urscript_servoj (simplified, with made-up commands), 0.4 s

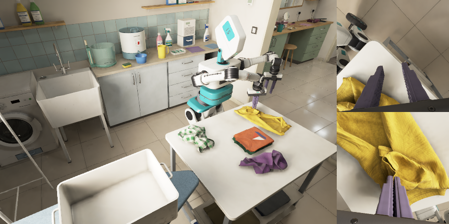R joints 118 -1 -109 96 -63 63 128, 362 96 71, 2 12 -99, -65 -75 -10, 2. L joints 111 72 -92 126 -73 100 12, 338 294 128, -1 -2 -100, 69 72 -2, 39. Torso joints 261. Base. Camera 1045 -1205 952, -68 46 -57, 58 82 -3
right: servoj([2.0603, -0.0152, -1.9102, 1.6835, -1.1042, 1.0923, 2.2410])
right: rq_move(250)
left: servoj([1.9347, 1.2615, -1.6001, 2.2013, -1.2730, 1.7431, 0.2078])
left: rq_move(178)
set_torso([0.261])
set_base([0.000, 0.000, 0.0000])

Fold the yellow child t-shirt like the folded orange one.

right: servoj([2.0182, -0.0693, -1.9758, 1.6689, -1.1412, 0.9939, 2.3750])
right: rq_move(254)
left: servoj([1.9865, 1.2480, -1.6547, 2.2051, -1.2730, 1.7387, -0.0003])
set_base([0.000, 0.000, 0.0003])
